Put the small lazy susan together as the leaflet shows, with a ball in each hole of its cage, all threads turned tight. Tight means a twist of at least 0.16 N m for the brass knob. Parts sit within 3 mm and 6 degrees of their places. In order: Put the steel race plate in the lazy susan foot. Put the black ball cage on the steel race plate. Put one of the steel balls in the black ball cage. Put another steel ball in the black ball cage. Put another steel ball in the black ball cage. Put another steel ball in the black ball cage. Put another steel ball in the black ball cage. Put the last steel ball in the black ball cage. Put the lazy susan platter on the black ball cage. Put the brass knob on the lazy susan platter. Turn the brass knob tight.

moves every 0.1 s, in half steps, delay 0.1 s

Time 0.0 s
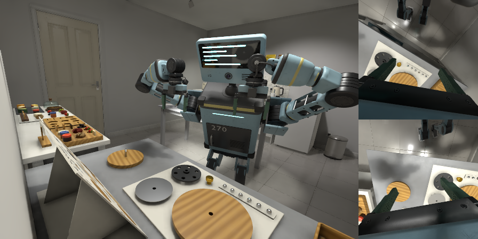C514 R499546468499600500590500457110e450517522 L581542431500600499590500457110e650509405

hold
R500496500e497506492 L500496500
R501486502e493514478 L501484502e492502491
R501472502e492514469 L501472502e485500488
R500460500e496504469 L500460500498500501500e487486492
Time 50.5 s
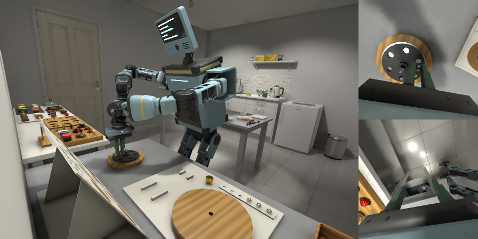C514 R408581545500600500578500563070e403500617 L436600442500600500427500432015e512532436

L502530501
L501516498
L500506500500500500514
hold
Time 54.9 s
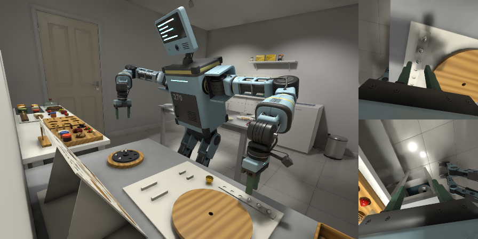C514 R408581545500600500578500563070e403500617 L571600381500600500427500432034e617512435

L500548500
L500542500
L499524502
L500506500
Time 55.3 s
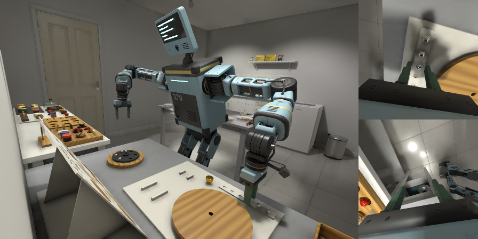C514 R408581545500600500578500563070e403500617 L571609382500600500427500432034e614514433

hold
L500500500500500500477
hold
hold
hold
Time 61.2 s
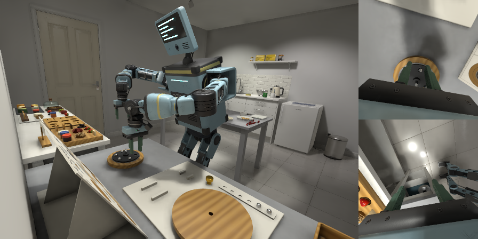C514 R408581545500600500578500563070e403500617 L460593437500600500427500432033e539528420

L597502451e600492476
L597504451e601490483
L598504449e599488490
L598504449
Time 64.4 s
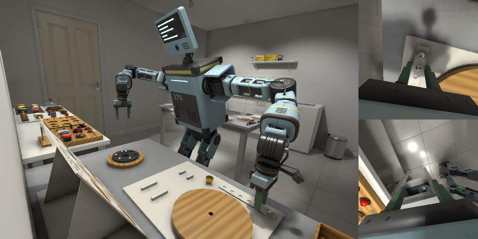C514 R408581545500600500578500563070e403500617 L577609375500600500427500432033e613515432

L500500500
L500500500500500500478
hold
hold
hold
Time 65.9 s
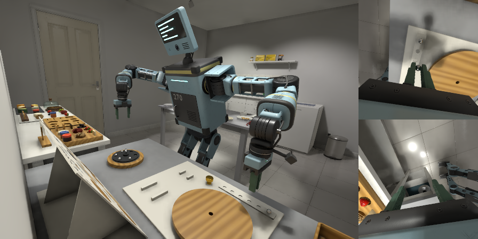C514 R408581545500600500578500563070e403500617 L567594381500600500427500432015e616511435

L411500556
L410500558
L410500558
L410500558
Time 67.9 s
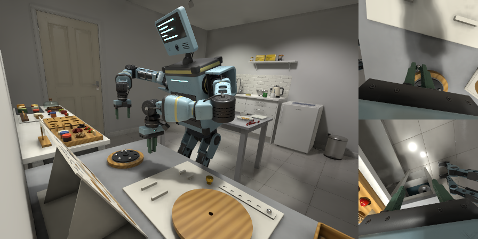C514 R408581545500600500578500563070e403500617 L469593444501600500427500432015e540534421

L414498554
L430500542
L452500530
L475500515
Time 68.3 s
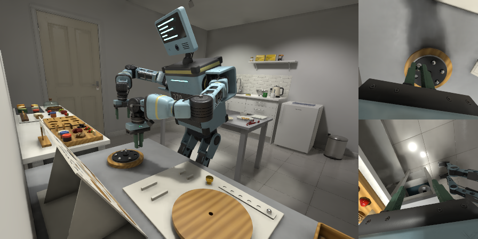C514 R408581545500600500578500563070e403500617 L453593454501600500427500432015e525535428

L489500507
L496500502
hold
hold
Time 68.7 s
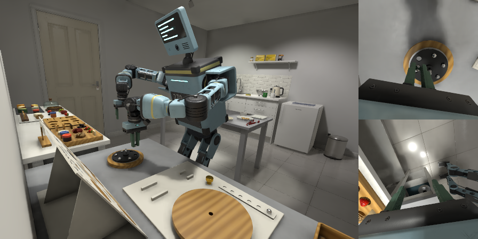C514 R408581545500600500578500563070e403500617 L450593456500600500427500432015e523535429

L501516498
L501532498
L501540498
L498538499
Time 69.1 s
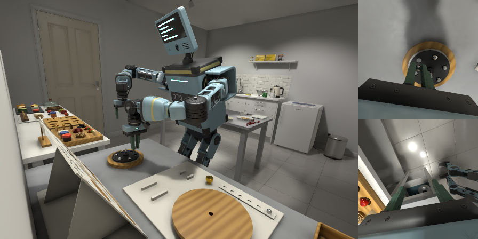C514 R408581545500600500578500563070e403500617 L450599455500600500427500432015e523538429

L500536500
L500530500
L500518500
L500506500500502500514
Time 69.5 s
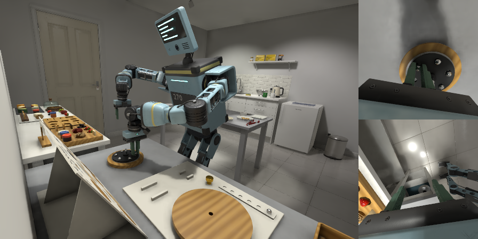C514 R408581545500600500578500563070e403500617 L450605455500600500427500432015e523541431

hold
hold
hold
L500496500
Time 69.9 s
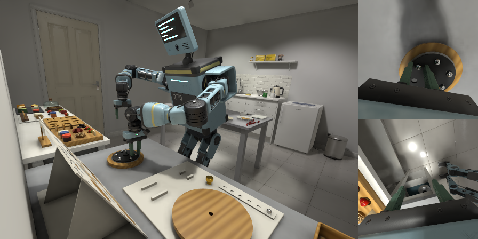C514 R408581545500600500578500563070e403500617 L450605455500600500426500432028e523541431

L500474500e500482493
L504452498500498500505e504472486
L527446481e529472475
L555454463500500500500e558476465
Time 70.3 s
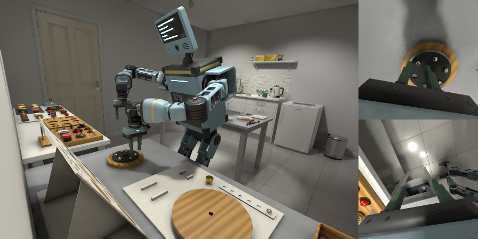C514 R408581545500600500578500563070e403500617 L453597454500600500427500432034e526537428

L576474450e579482461
L589496444e592490464
L593504442e597492470
L590502442e600488476
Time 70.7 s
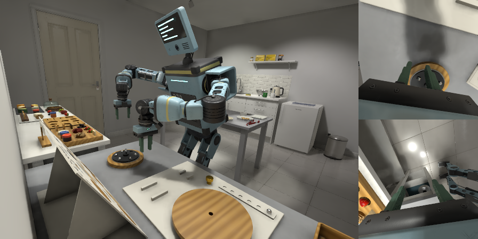C514 R408581545500600500578500563070e403500617 L471594442500600500427500432034e545533420

L590504442e601486483
L592504441e599484490
L592504441e598480496
L591504441
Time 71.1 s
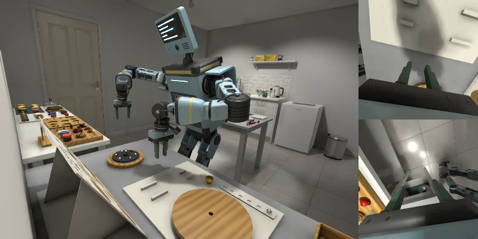C514 R408581545500600500578500563070e403500617 L491595429500600500427500432034e567530417

L592504441
L590504442
L592502441
L592504441
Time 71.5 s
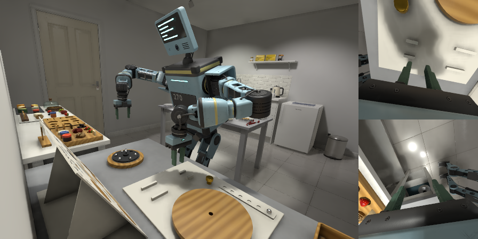C514 R408581545500600500578500563070e403500617 L511595416500600500427500432034e587525420

L592504441
L592504441
L592504441
L590504440
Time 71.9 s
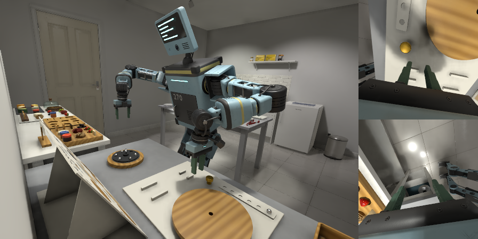C514 R408581545500600500578500563070e403500617 L531596403500600500427500432034e602519426

L589504441
L592502441
L592502441
L592504441
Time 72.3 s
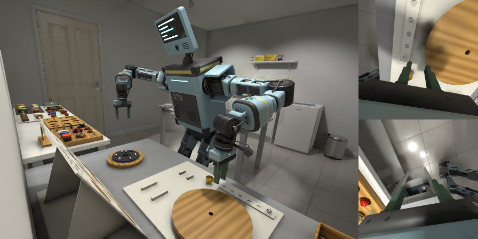C514 R408581545500600500578500563070e403500617 L551597390500600500427500432034e611515431

L592504441
L590504440
L592504441
L588504443
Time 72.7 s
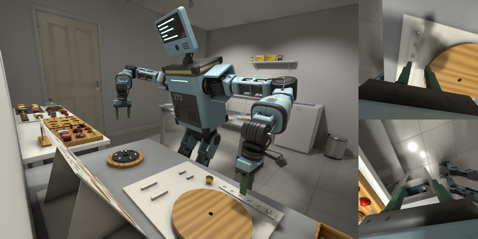C514 R408581545500600500578500563070e403500617 L571598377500600501427500432034e614512433

L573502453
L550502467
L527500481
L511500493
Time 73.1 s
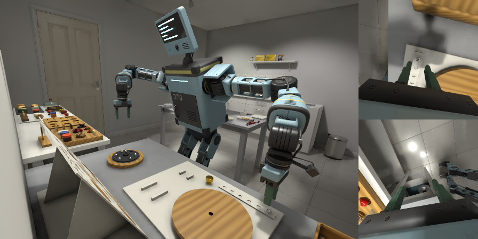C514 R408581545500600500578500563070e403500617 L582599369499600501427500432034e614513433

L504500498
hold
hold
hold
L497522501
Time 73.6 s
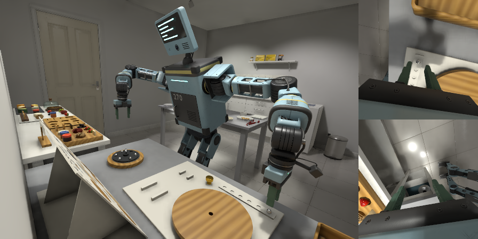C514 R408581545500600500578500563070e403500617 L583599369500600500427500432034e614513433

L499542502
L499550502
L500542500
L500524500
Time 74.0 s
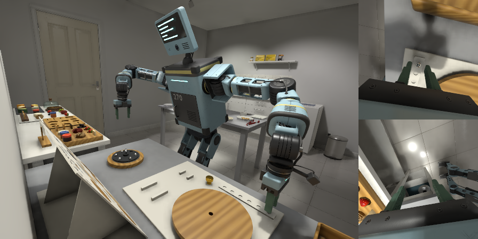C514 R408581545500600500578500563070e403500617 L583607369500600500427500432034e611516431

L502508501
hold
L500500500500502500477
L500500500
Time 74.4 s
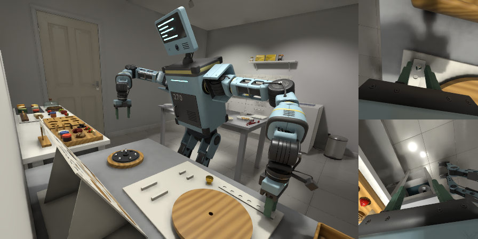C514 R408581545500600500578500563070e403500617 L583609369500600500427500432034e611516431

hold
hold
L500496500
L500474500500498500495
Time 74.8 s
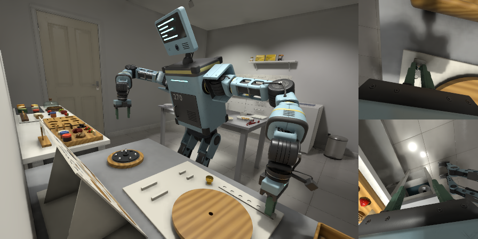C514 R408581545500600500578500563070e403500617 L583609369500600500426500433015e611516431

L496450502
L479432515
L458432528
L432456543
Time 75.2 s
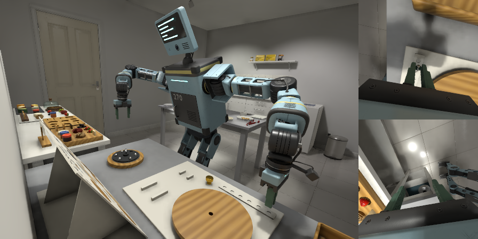C514 R408581545500600500578500563070e403500617 L580598371500600500427500432014e615511434

L415486556
L408500564
L408500564
L406500563
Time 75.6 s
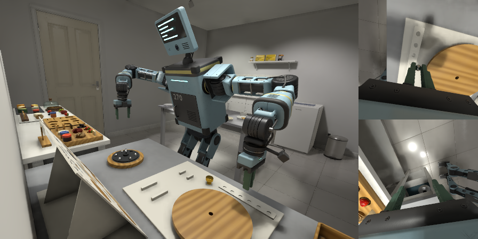C514 R408581545500600500578500563070e403500617 L562594383500600500427500432014e614512433

L408500564
L409500562
L409500562
L407500561
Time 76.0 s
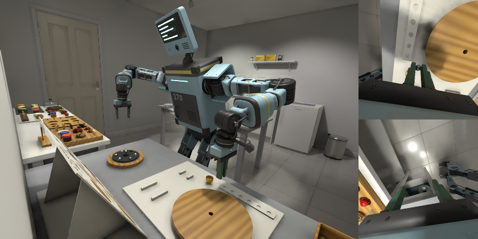C514 R408581545500600500578500563070e403500617 L542594397500600500427500432014e607517429

L409500562
L409500562e440530471
L409500562e433528472
L408498559
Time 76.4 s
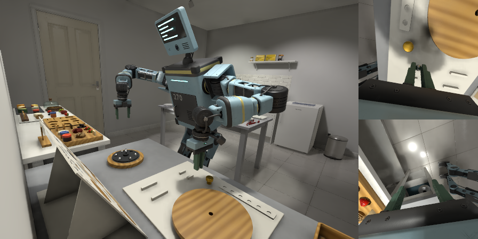C514 R408581545500600500578500563070e403500617 L522594411500600500427500432014e595524423

L407500561
L409502562
L409500562
L409500562
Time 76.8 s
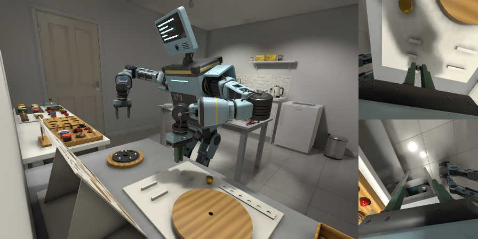C514 R408581545500600500578500563070e403500617 L502593424500600500427500432014e576532419

L409500562e402524497
L409498562e400518503
L408498559e399520509
L407500561e399520517
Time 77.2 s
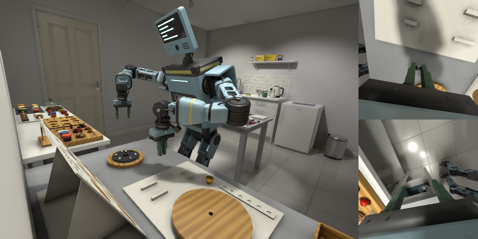C514 R408581545500600500578500563070e403500617 L482593438500600500427500432014e554537419

L409502562e400516524
L409498562499498502500
L409500562
L409500562
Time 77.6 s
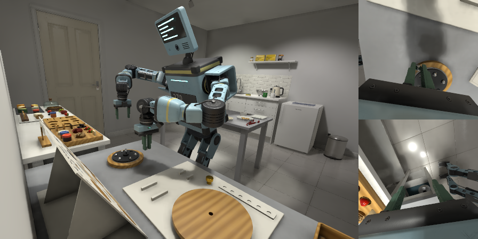C514 R408581545500600500578500563070e403500617 L462593452500600500427500431014e532540426

L412500557
L428500546
L450498533
L473500519
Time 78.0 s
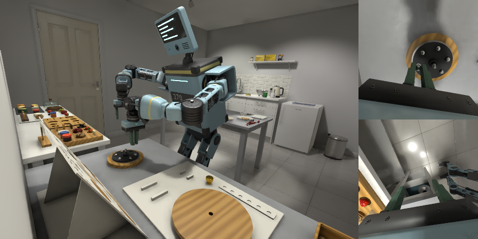C514 R408581545500600500578500563070e403500617 L445593463500600500427500431014e516541435

L488500509
hold
hold
hold
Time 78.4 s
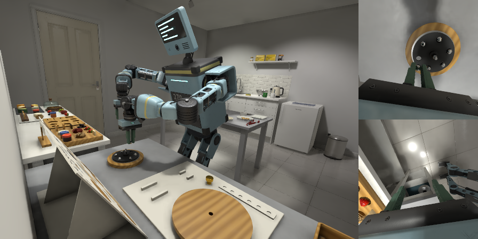C514 R408581545500600500578500563070e403500617 L442593465500600500427500431014e515541436

R502502480 L503516499
R506506459 L503532499
R510510433502500501500 L503540499
R511510416 L500540500e501510503
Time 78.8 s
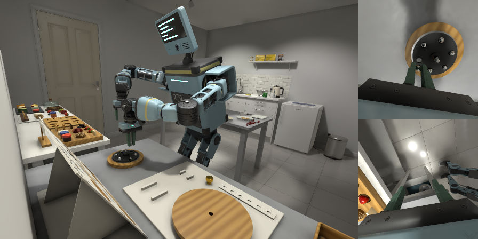C514 R409582536500600500578500563070e402500608 L442598465500600500427500431014e515543437

R513512408 L500538500
R513512408e500502402 L500530500
R514512410 L502516501
R513510412 L501506498500500500514
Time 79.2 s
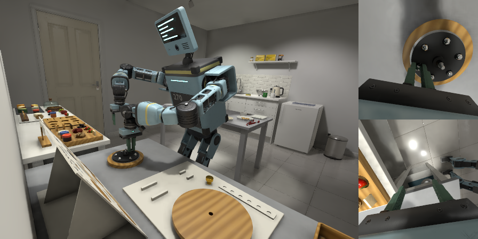C514 R412584516500600501578500563070e401500587 L442605465500600500428500431015e515545438

R510510429
R506508450 L500498500
R504504474 L498478499
R501500491 L501456498500500500540
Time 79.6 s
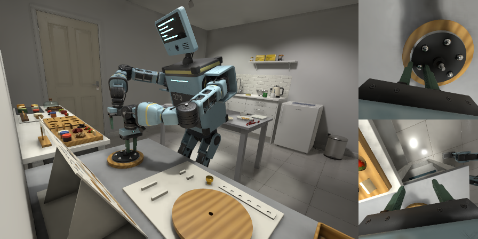C514 R414586505500600501578499563070e403503575 L443603465500600500427500431028e515545437

L515438486500502500540
L533432473500506500527
L549442453500508500500
L562462444501510498500
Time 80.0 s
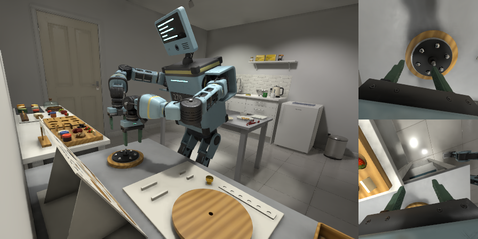C514 R414586505500600500578500563070e403503575 L449590459500600500425500434070e522539431

L554476448501508498500
L539482463500506500500
L520490482
hold
